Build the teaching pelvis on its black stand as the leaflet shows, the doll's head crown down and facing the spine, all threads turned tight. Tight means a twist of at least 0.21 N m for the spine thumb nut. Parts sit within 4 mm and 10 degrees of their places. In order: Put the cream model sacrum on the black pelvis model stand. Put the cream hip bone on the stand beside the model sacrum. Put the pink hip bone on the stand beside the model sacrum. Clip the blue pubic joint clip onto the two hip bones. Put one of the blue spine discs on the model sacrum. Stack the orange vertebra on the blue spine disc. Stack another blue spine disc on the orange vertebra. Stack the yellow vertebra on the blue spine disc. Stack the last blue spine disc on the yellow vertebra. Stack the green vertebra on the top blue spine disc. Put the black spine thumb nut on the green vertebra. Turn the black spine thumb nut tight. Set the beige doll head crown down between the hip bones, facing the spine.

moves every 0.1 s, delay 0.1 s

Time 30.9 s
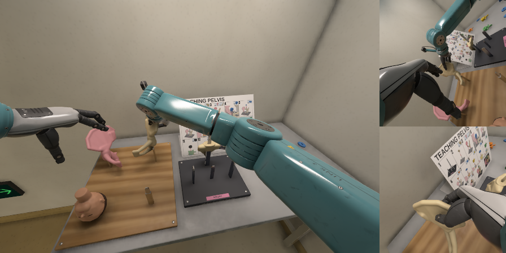C535 R462584374435564540575548545006t514536624i524557625m506558625e535551306 L432560317497594533442525422096t515512623i521394624m504394625e371555242 E490535

hold
R499490496e502492501
R497480491e503482502
R495468486500499501500e502471503
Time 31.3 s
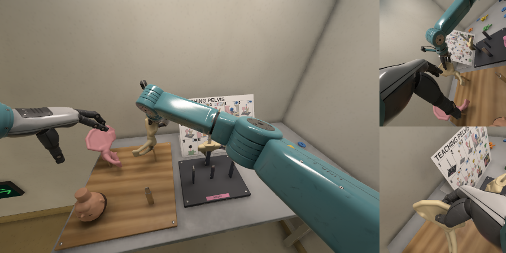C535 R461582374435564540575548545006t514536624i523557625m506558625e535550306 L432560317497594533442525422096t515512623i521394624m504394625e371555242 E490535

R494460482e502464501
R497453480e505459498
R502451479e508461497
R515453480500500501500e521468500
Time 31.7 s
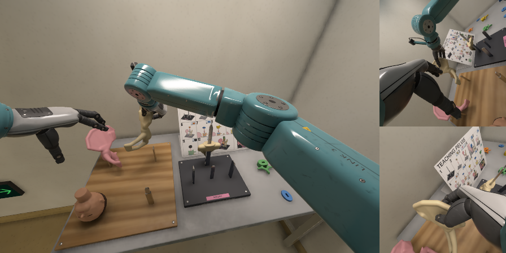C535 R459566367434564539574549546006t514536624i523557625m506558625e537536307 L432560317497594533442525422096t515512623i521394624m504394625e371555242 E490535

R530459482e533478504
R542466486e543485505
R547472488e546491504
R551477491500499501500e550494502
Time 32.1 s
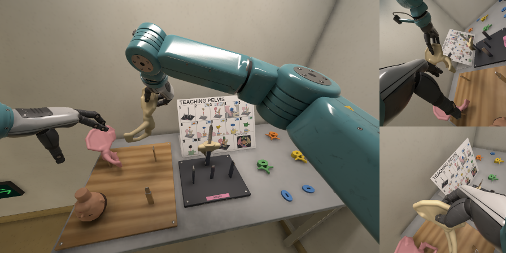C535 R470549359433563540574549546006t514536624i523557625m506558625e549525308 L432560317497594533442525422096t515512623i521394624m504394625e371555242 E490535

R553481492e551496499
R555484494e552497495
R555486495499500501500t504520492
R555488495
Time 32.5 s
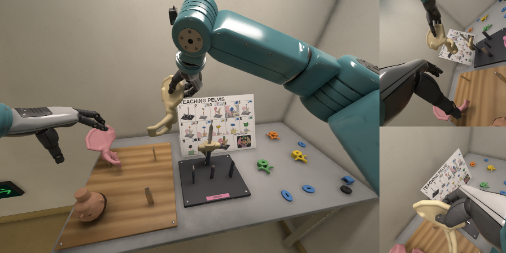C535 R492540355432562540573550547006t514536624i523557625m506558625e571523307 L432559317497594533442525422096t515512623i521394624m504394625e371555242 E490535

R556490495
R557492495500499500500
R556495495500499501500e547506479
R556500496500500501500
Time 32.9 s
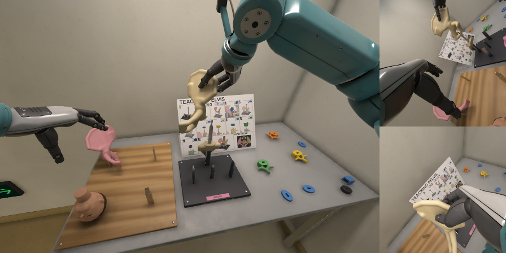C535 R516535352432561539572551547006t515536624i523557625m506557625e591525301 L432559317497594533442525422096t515512623i521394624m504394625e371555242 E490535

R555506496
R552517496500500501500
R546526496
R534538496
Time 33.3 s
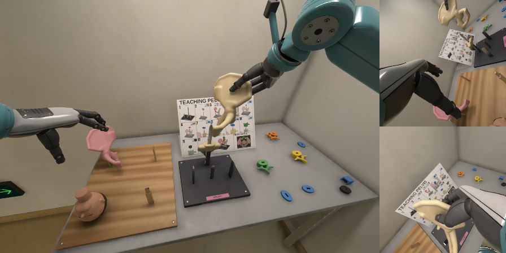C535 R539539351430560539571551548006t515536624i523557625m506557625e610532290 L432560317497594533442525422096t515512623i521394624m504394625e371556242 E490535

R521547498
R510553500
R503555500500499501500
R500551499
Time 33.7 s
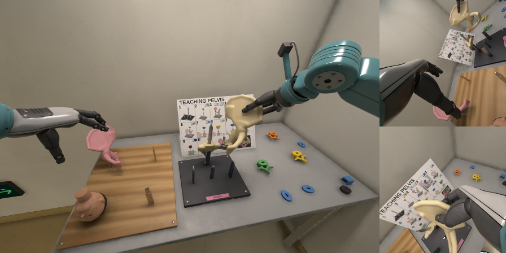C535 R549558350430560539571551548006t515536624i523557625m506557625e621541280 L432560317497594533442525422096t515512623i521394624m504394625e371556242 E490535

R500545499
R500533500
R501522500
R500510499
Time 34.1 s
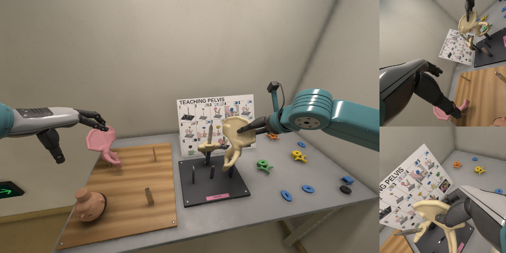C535 R549578349429559539570552548006t515536624i523557625m506557625e623548277 L432560317497594533442525422096t515512623i521394624m504394625e371555242 E490535

R500503499
hold
hold
R500505500500500501500
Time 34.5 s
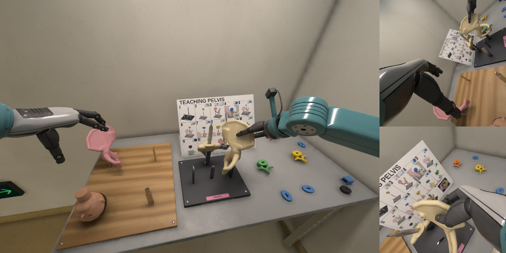C535 R549580349429559539570552548006t515536624i523557625m506557625e624548276 L432560317497594533442525422096t515512623i521394624m504394625e371555242 E490535

R500511500500499502500
R501513500
R501511501
R500510500
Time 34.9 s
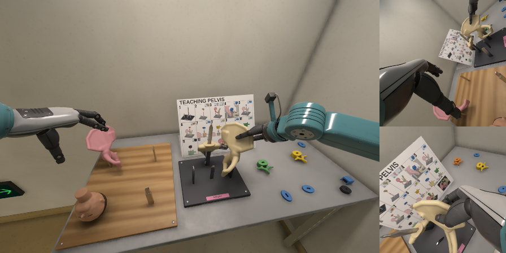C535 R549584349428558538569553549006t515536624i523557625m506557625e624550275 L432560317497594533442525422096t515512623i521394624m504394625e371555242 E490535

R500509500
R500505500
hold
hold
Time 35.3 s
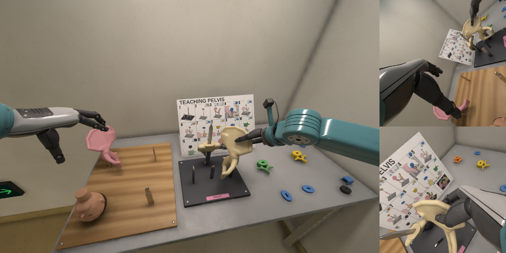C535 R550588350428558538569553549006t515536624i523557625m506557625e624551275 L432560317497594533442525422096t515512623i521394624m504394625e371555242 E490535

hold
R500505499
R500510499
R500513500
R500513500
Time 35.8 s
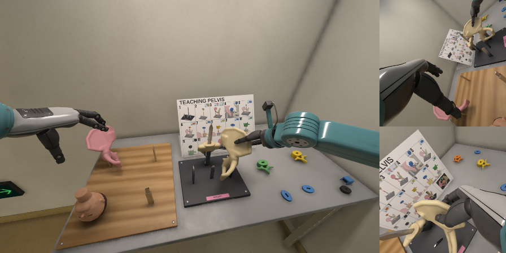C535 R549590349428558538569553549006t515536624i523557625m506557625e624551275 L432560317497594533442525422096t515512623i521394624m504394625e371555242 E490535

R500511500
R501508500e500499500
hold
hold
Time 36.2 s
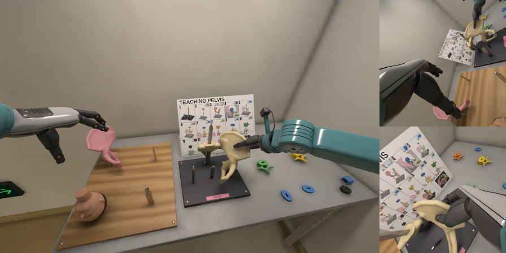C535 R549595349428558538569553549006t515536624i523557625m506557624e624552275 L432560317497594533442525422096t515512623i521394624m504394625e371555242 E490535

hold
hold
Li501500500
Li502500500m501500500
Li502500500m502500500
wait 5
R500501500t501510497i499495499m500495498 Lt500495501i501509501m500506500
Rt499500500i500499500m500499500 Lt500490501i501514501m500511500
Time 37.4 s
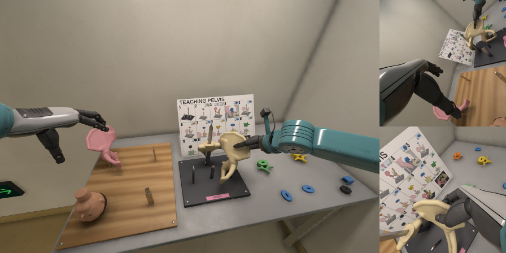C535 R550595350428558538569553549006t515536624i524557625m506557624e624552275 L432560317497594533442525422096t515512623i523394624m506394625e371555242 E490535

Rt500499500i500501500m500501500 Lt500489501i500514500m500512500
Rt500499500i500502500m500502500 Lt500487500i500511500m500512500
Rt500499500i500503500m500503500 Lt500488500i500512500m500512500
Rt500498500i500503500m500503500 Lt500488500i500506500m500512500
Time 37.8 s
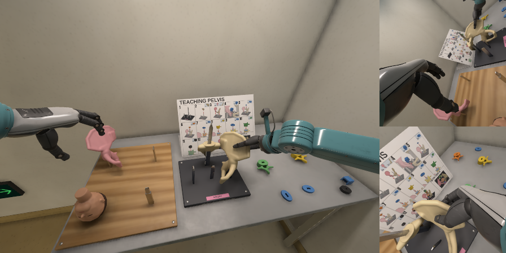C535 R550595350428558538569553549010t515533624i524558625m506559625e624552275 L432560317497594533442525422076t515500624i524411625m506407625e371555242 E490535

Rt500491499i500509500m500509500 Lt500495500i500505500m500506500
Rt500489499i500510500m500509500 Lt500496500i500503500m501505500
Rt500492500 Lt500496500m501503500
Rm501504500 Lt500497500m500502500
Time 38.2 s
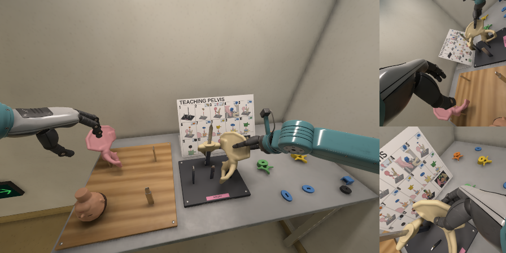C535 R550596350428558538569553549025t515527624i524566625m506566625e624552275 L432560317497594533442525422056t515490624i524419625m506418625e371555242 E490535

Lt500486499i499507500m500507499
Lt500499500i500501500m500501500
R503497498 L499501502499498500500i500499500
R509492495 L497501504497495499500
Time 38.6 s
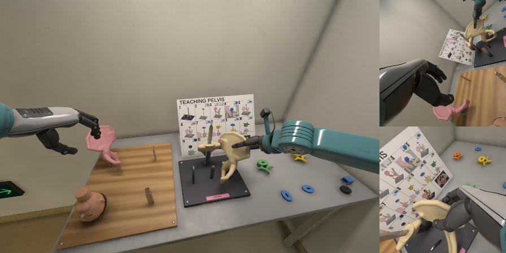C535 R550596350428558538569553549032t515523624i524570625m507570625e624552275 L432560317497594533442525422044t515482624i523423625m506423625e371555242 E490535

R517485491500499499500 L494502508496491499500
R523479488500497498500 L491503512494488499500
R520477490499494495500 L489504514493485498500
R511480495497489491500 L488504515493483498500
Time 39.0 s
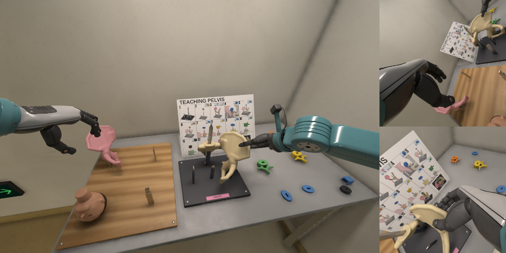C535 R555591347428559538569552550033t515523624i524570625m507570625e628549268 L430561319495596528450522416050t515486624i524421625m507421625e373555246 E490535

R504482500497486489500 L487505516493483498500
R502483501497485488500 L487505516492483497500
R502483501498486488500 L488505515493483496500
R501483501499486488500 L488504515494483496500
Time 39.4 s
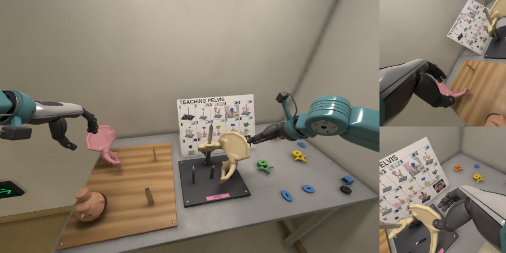C535 R560582344433571522566544561033t515523624i524570625m507570625e628546268 L424563326494599513476511404050t515486624i524421625m507421625e376555253 E490535

R501483500499485487500 L487504515494483496500
R501483500500485487500 L486505515494484495500
R500484500501486488500 L487505515494484495500
R500483500502486488500 L486505515495483495500
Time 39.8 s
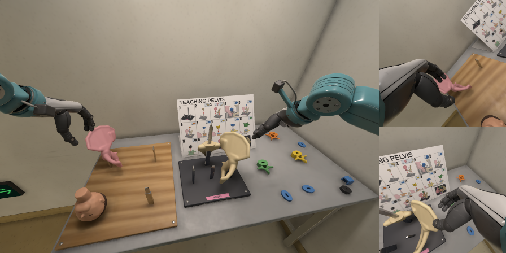C535 R561575344444583507559533574033t515523624i524570625m507570625e625544273 L419565332499600502501502400050t515486624i524421625m507421625e380554258 E490535

R500483500503485488500 L487505515495483495500
R500483499503485488500 L487505514495483494500
R500483498504486488500e496490505 L486505514496483493500
R500483498504486488500 L486505514497484493500
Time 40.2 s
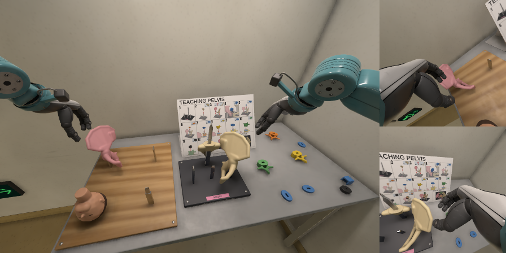C535 R561568343459591500546521586033t515523624i524570625m507570625e623542277 L413567338508600495526493404050t515486624i524421625m507421625e383554263 E490535

R500483498505486489500 L486505514497483494500
R500483498506486489500 L487505514497483493500
R500483498506486489500 L487506513498483493500
R499483498507485490500 L487506513499483493500
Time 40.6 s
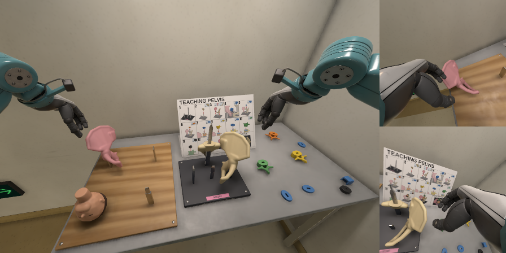C535 R562561342475597500530508595033t515523624i524570625m507570625e622539278 L408569344520598493548484414050t515486624i524421625m507421625e386553267 E490535

R499483497508485491500 L487507513499483492500
R500483497508486491500 L488507513499484492500
R500482497508486491500 L488507512500484493500e504498505
R499482496509485492500 L488507511500483493500e503498503
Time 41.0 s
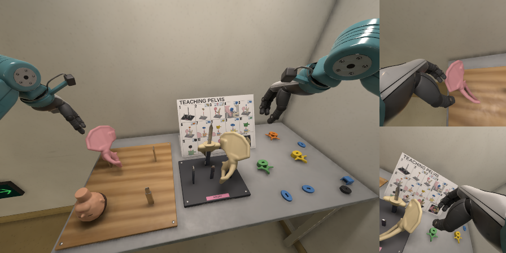C535 R562554342489599507508494599033t515523624i524570625m507570625e622537278 L403572350533594497565475428050t515486624i524421625m507421625e389553270 E490535

R500483496510485492500 L489508511501483492500
R500483496510486493500 L490509511501483492500
R500483496510487494500 L490511510501483492500
R500484496510487494500 L491511509502483493500
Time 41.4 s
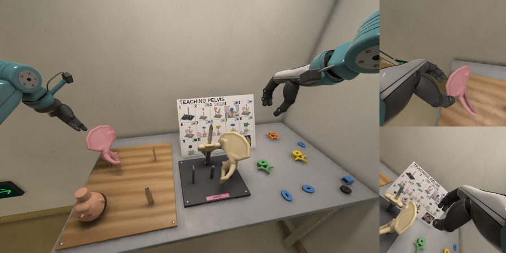C535 R562546340498598520485480597033t515523624i524570625m507570625e624536275 L398575355543590507577467446050t515486624i524421625m507421625e391553271 E490535

R501487497509488495500 L493513508503483493500
R501490498506491497500 L496517507503483493500
R500495499503495499500 L499521505503484493500
R500498500502498500500 L501522503504485494500
